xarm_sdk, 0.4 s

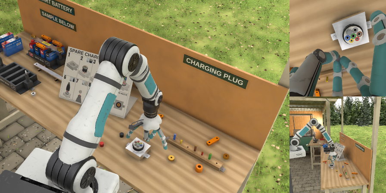R 548 -93 124, 0 -1 -100, 100 0 0, 7, tips 0 -11 147, 90 -29 145, 7 9 147, -7 9 147, -91 -30 144. Base. Camera -404 -348 1207, 73 22 -65, 33 -94 5
arm.set_servo_cartesian([547.9, -92.6, 124.1, -179.9, 0.3, 89.8])
arm.set_gripper_position(38)
arm.move_thumb(0.0, -11.0, 147.1)
arm.move_index(90.3, -29.2, 144.7)
arm.move_middle(7.1, 9.4, 147.5)
arm.move_ring(-7.4, 9.1, 147.2)
arm.move_little(-90.7, -29.7, 144.1)
base.move(0.0, 0.0, 0.0)

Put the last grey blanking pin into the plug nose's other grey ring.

arm.set_servo_cartesian([540.1, -32.3, 98.8, -179.8, -0.2, 92.0])
arm.set_gripper_position(0)
arm.move_thumb(0.0, -3.8, 142.8)
arm.move_index(90.0, -28.9, 144.9)
arm.move_middle(2.4, 2.5, 143.1)
arm.move_ring(-3.2, 4.0, 144.0)
arm.move_little(-90.5, -29.6, 144.2)
